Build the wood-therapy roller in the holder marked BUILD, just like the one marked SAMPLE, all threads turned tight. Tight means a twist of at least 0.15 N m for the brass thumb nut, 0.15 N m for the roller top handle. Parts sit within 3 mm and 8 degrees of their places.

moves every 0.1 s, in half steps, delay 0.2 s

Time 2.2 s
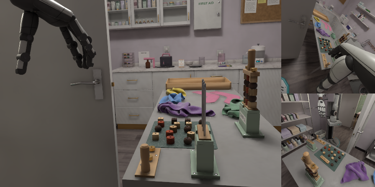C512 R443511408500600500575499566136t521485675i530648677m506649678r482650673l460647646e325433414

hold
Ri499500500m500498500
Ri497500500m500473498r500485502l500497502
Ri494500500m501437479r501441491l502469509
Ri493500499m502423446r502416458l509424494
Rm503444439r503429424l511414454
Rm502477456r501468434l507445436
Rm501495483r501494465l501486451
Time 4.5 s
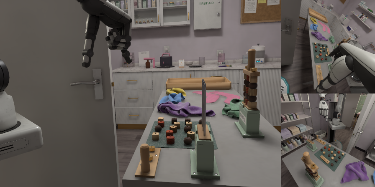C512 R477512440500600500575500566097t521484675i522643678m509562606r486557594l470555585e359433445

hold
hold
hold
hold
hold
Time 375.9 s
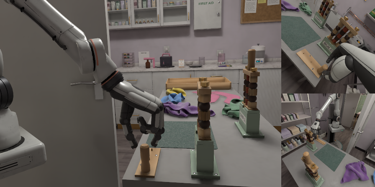C512 R501574415500600500600500510022t521536677i523596678m508562605r486557594l470555585e390449434

Ri499501500
hold
hold
Rt500505500i499495500
Rt500511500i500490500
Rt500503499i500498499
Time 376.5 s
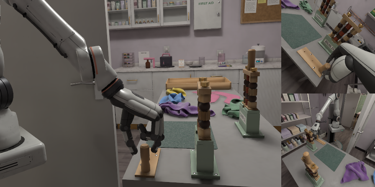C512 R500576415500600500600500510022t521536677i523596678m508562605r486557594l470555585e391449434

Rt501507498i501493498m500500498r500500497l501500498
Rt501512497i501488497m500500495r500500496l501501496
Rt501515497i501485497r500500496
R500496500m500500495r500500496l501501496
R500492500m500500496r500500496l501501497
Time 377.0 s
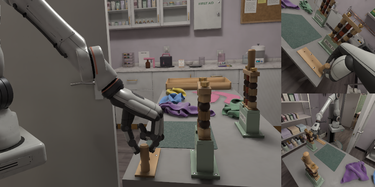C512 R500576415500600500600500510009t521545676i523588678m508562602r486557591l470556582e391449434

R500484502i501487496m501500496r500501496l501501497
R500476502t502514496m501500496r500501496l500501497
R502460502m501500496r500501496l500501497
R508442502m500500496r500501496l500501497
R522424503m500500496r499501496l500501497
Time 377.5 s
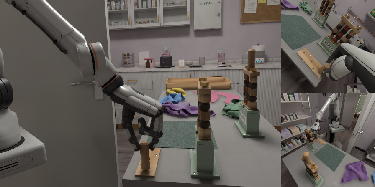C512 R501572415500600500600500510009t521545676i522588678m509563596r486558585l470558577e388448435

R538412508500502500500m500500496l500501497
R551406509t501513496m500501497r499502498
R553404509500502500500
R553406509
R553406511500502500500
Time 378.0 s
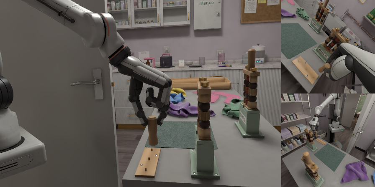C512 R510550417500600500600500509009t521545676i522588678m509563590r486559580l469559572e386448437

R553404511500504500500
R551404509
R551404509
R551408511502502500500
R555408511
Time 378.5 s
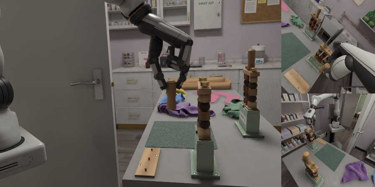C512 R524524419500600500600500506010t521545676i522588678m509564590r485560580l469559572e393449436

R561410511500502498500
R569430514500502498500
R583460515500502498500
R579492516
R557518513500502498500
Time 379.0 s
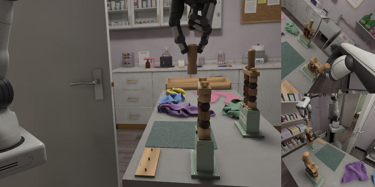C512 R541502422500600500600500504010t521545676i522588678m509564590r485560580l469559572e411455433

R530526506500502498500
R510520501
R500512500
R496508500
hold
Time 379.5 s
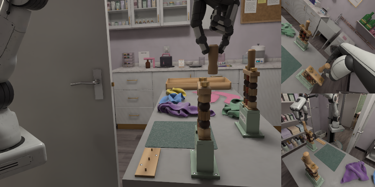C512 R553506424499600500600501503010t521545676i522588678m509564590r485560580l469559572e419460433

R496502500
hold
hold
hold
hold
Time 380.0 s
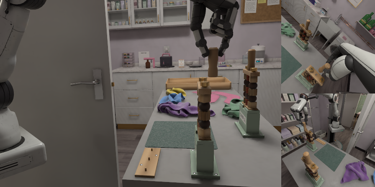C512 R552507424500600500600500503010t521545676i522588678m509564590r485560580l469559572e419459433

hold
Rt500513497r500501499
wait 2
R476498505
R458500508
R462500508
R480506503
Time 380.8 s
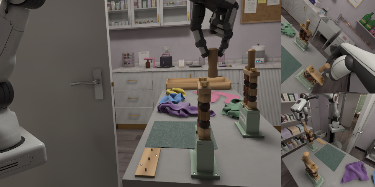C512 R550508424500600500600500503010t520545676i522588678m509564590r486561579l469559572e414457434

R492506500
hold
hold
hold
R498500500
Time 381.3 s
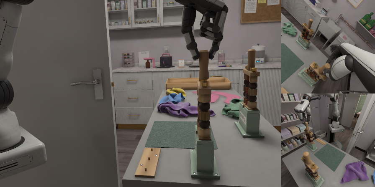C512 R546509425500600500600500503010t520545676i522588678m509564590r486561579l469559572e411455434

R498502500
R498506500
R498508500
R496510500
R496508500
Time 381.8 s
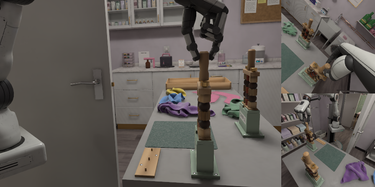C512 R546510425500600500600500503010t520545676i522588678m509564590r486561579l469559572e411455434

R498508500
R498508502
R496498500
hold
R498498500
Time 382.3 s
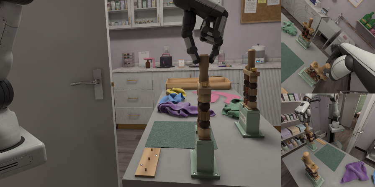C512 R546512425500600500600500503010t519545676i522588678m509564590r486561579l469559572e411455434

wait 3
Rt501510498i501491498m500500501r500500501l500500501
R498498502t500500499i500501499m500500502r500499502l500499502
Rt500495500i501505500m500500504r500499503l501499503
Rt495496500i505503500m500500504r500499503l501499503
Rt488500500i511499500m500499504r500500503
Rt483507500i515493500l501500502
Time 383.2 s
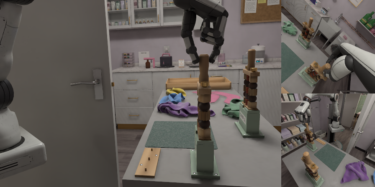C512 R546512425500600500600500503015t518542676i523592678m509564593r486560583l469558575e411455434

Rt485510500i514491500m500500502r500500502
Rt494510500i507491500m500500502r500499502l500500502
Rt503510500i499491499
Rt509511499i494489497m500500502
Rt510506500i494492498r500500501
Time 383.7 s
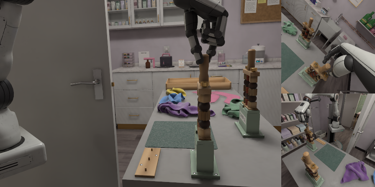C512 R546512425500600500600500503000t502553676i540580678m509563597r486559586l469558578e411455434

Rt509504500i496494498l501500501
Ri496495498r500500501
Rt510505499i495495497m500500501
Rt511505498i493495497
Rt513505497i493494496
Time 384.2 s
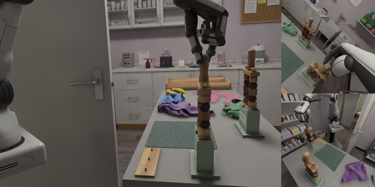C512 R546512425500600500600500503000t506552677i535582678m509563598r486559587l469558579e411455434

Rt513507497i493493497r500500501
Rt513509497i494492497
Rt511511497i495492497
Rt506500500i496502500
Rt503499499i498503500
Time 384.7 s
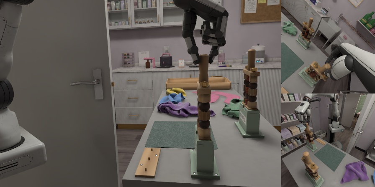C512 R546512425500600500600500503010t516544677i524587678m509563599r486559588l469558579e411455434

Rt501496499i499505500
Rt498497499i502503499
Rt491500500i508500500
Rt485505500i514495500
Rt484509500i516491500
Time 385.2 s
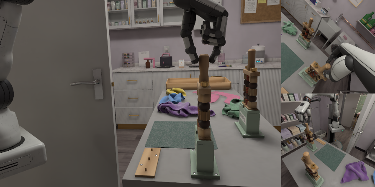C512 R546512425500600500600500503015t516541676i525592678m509563599r486559588l469558579e411455434

Rt490510500i510491500
Rt499510500i502491499
Rt506511500i495490498
Rt510511499i494489497
Rt509505500i495494498
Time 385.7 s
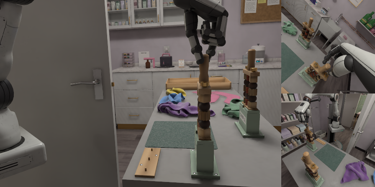C512 R546512425500600500600500503000t502554676i538579677m509563599r486559588l469558579e411455434

Rt511505500
Rt512505499i495495497
Rt512506498i494495497
Rt513506498i493494497
Rt513507497i493493497
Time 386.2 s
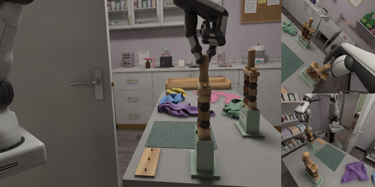C512 R546512425500600500600500503002t506550677i534583678m509563599r486559588l469558579e411455434

Rt513509497i493493497
Rt512511497i494492497
Rt511512497
Rt504500500i497502500
Rt502497499i499505500
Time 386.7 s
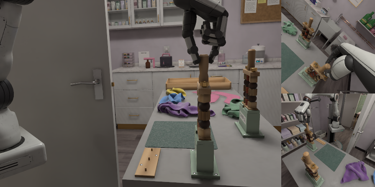C512 R546512425500600500600500503010t517544677i523587678m509563599r486559588l469558579e411455434

Rt500497499i501505500
Rt494498499i506502499
Rt487502500i512497500
Rt483508500i515492500
Rt487510500i513491500
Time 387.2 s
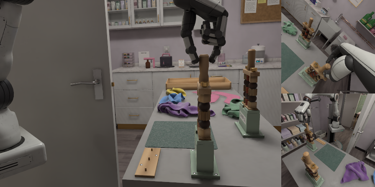C512 R546512425500600500600500503015t512541676i528591678m509563599r486559588l469558579e411455434

Rt495510500i505491499
Rt505510499i498490498
Rt510511499i494489497
Rt511507500i495493499
Rt510506500i495494498
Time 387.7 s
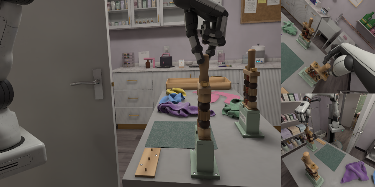C512 R546512425500600500600500503000t503553676i538579677m509563599r486559588l469558579e411455434

Rt510505500i495495498
Rt511506498i494495497
Rt513506498i494494497
Rt513507497i493494496
Rt513508497i493493497
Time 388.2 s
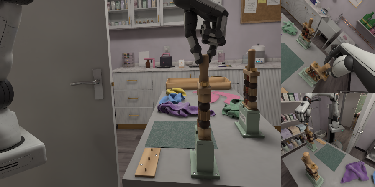C512 R546512425500600500600500503004t507548677i532583678m509563599r486559588l469558579e411455434

Rt513510497i494492497
Rt512511497i496491497
R496498500t506501500i497501500
Rt503498499i499504500
Rt501497499i500505500
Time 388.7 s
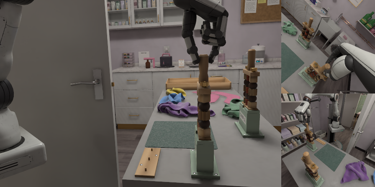C512 R546512425500600500600500503011t518543677i522588678m509563599r486559588l469558579e411455434

Rt497498499i503503499
Rt489501500i509499500
Rt484506500i515494500
Rt484510500i515491500
Rt492510500i508491500
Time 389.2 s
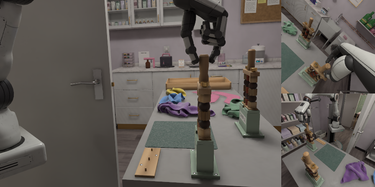C512 R546512425500600500600500503013t509543676i532590678m509563599r486559588l469558579e411455434

Rt501510500i500491499
Rt508511499i495489497
Rt510510499i494489497
Rt510506500i495493498
Rt510505500i495494498
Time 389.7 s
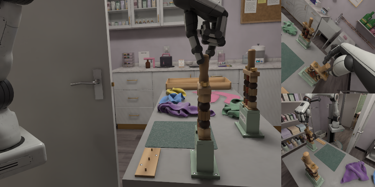C512 R546512425500600500600500503000t503554676i538580678m509563599r486559588l469558579e411455434

Rt511505499i494494497
Rt512505498i493494497
Rt513506498i493494497
Rt514508497i493493496
Rt514510497i494492497
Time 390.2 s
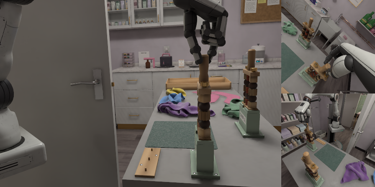C512 R546512425500600500600500503005t508547677i531584678m509563599r486559588l469558579e411455434

Rt513511497i495491497
hold
Rt503499499i498502499
Rt500496499i499505499
Rt498496499i501504499
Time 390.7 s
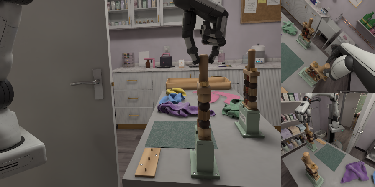C512 R546512425500600500600500503010t520544677i522588678m509563599r486559588l469558579e411455434

Rt492499500i507501500
Rt486504500i513496500
Rt483509500i515492500
Rt488510500i511491500
Rt497510500i504491500
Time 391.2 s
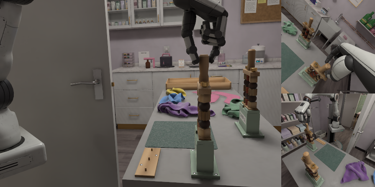C512 R546512425500600500600500503010t505545676i535588677m509563599r486559588l469558579e411455434

Rt506511499i497490498
Rt510511499i494489497
Rt510506500i495493498
Rt510505500i495493498
Rt511505499i495494497
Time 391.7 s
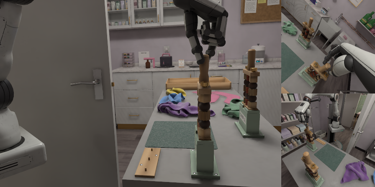C512 R546512425500600500600500503000t503553676i537580678m509563599r486559588l469558579e411455434

Rt512505498i494494497
Rt513506498i493494497
Rt513507498i492493497
Rt513509497i493493497
Rt511511497i494492497
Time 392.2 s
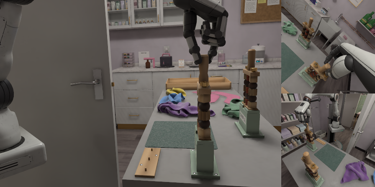C512 R546512425500600500600500503007t511546677i530585678m509563599r486559588l469558579e411455434

Rt510512497
Rt503500499i497502499
Rt502497499i499504500
Rt500496499i500505500
Rt496498500i505502500
